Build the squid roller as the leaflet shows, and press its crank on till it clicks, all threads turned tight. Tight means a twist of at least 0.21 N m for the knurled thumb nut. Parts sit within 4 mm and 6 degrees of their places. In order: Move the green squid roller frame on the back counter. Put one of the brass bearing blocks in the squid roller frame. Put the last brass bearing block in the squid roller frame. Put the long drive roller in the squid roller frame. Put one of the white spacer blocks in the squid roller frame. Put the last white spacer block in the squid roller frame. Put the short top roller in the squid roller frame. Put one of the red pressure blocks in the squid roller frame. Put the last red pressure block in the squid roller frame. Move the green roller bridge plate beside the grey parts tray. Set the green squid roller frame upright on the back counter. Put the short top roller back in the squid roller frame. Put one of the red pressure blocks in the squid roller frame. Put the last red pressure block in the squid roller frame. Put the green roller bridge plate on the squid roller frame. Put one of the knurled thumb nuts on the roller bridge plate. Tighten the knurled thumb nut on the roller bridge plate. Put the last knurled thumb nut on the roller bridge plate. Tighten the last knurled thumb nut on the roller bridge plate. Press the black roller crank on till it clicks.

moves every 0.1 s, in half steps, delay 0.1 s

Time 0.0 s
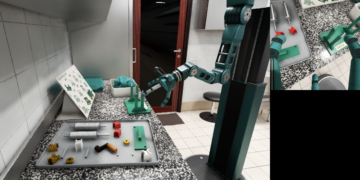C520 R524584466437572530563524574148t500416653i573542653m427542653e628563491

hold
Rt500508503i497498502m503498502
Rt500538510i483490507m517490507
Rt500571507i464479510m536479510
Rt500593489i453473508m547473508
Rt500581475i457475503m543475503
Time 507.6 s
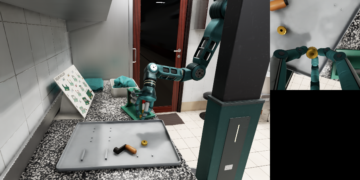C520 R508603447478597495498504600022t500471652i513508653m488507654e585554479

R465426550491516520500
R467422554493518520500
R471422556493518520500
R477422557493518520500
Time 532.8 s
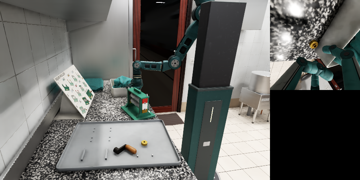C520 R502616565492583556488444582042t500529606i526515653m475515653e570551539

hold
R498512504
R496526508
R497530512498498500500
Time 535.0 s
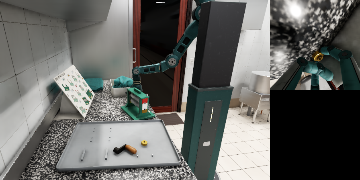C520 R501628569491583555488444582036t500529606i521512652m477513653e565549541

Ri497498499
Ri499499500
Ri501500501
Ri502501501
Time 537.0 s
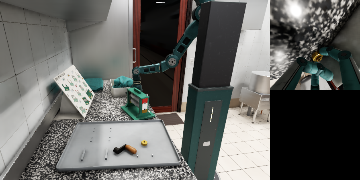C520 R501628569492583555487444582034t500529606i519511651m478513652e565549541

Ri496498500m497502503
Ri491495498m493504505
Ri490494497m493504504
Rm493504504
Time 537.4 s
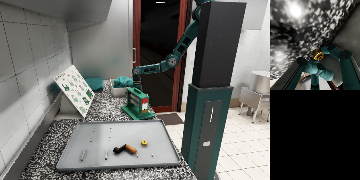C520 R501628568491583555488444582036t500529606i523513654m480512653e565549541

Ri493496498m496502502
Rm502499499
Rm506497497
hold
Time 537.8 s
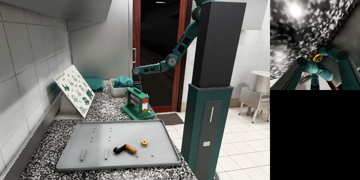C520 R501627569491583555488444582036t500529606i517510652m474515656e565549541

Rm504498498
hold
Rm503498498
hold
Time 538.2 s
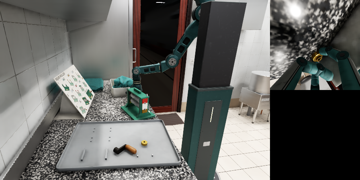C520 R501627568491583555488444582035t500529606i518510652m476514654e566549541

Ri496497499
R502496500i496497499
R504488498i496497499
R500478496i496497498m504498498
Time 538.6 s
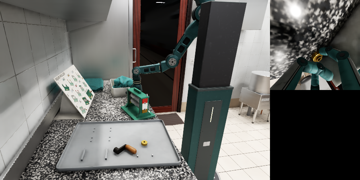C520 R501627568491583555488444582035t500529606i517510653m475514654e566549541

R502476494
R502476496
R502476496m504498498
R500484498
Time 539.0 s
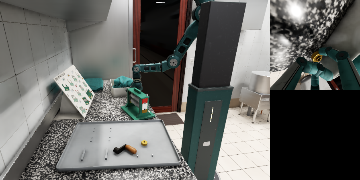C520 R501623567492583555488445582035t500529606i517510652m475514653e568550540

hold
hold
R502500496494506500500
R503502490486510501500
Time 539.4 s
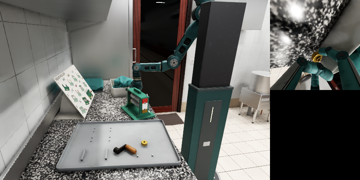C520 R501621567492583555488445582035t500529606i517510652m475514653e568551540

R505502486480516501500
R507500484474520499500
R507500480468522502500
R507500478466524504500
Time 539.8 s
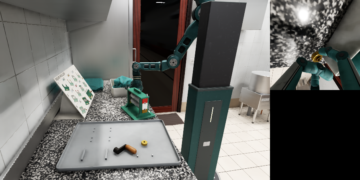C520 R503621564497590543497457590035t500529606i517510652m475515653e568550542

R509500476464526504500
R507498476464528506500
R507500480466528508500
R505500482466528510500
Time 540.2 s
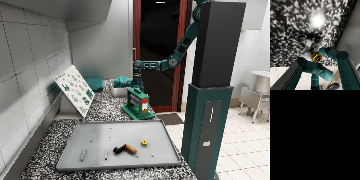C520 R504621558500598518517482597035t500529606i517510652m475515653e570551545

R503500484467530512500
R503498486469530514500
R505498486469530514500
R503496486469530514500
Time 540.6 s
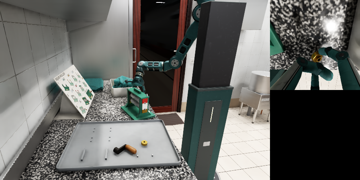C520 R505621554493600495538508592035t500529606i517510652m475515653e575553547

R501494486469528516500
R501496484469524518500
R501496482469522520500
R501496482469520522500
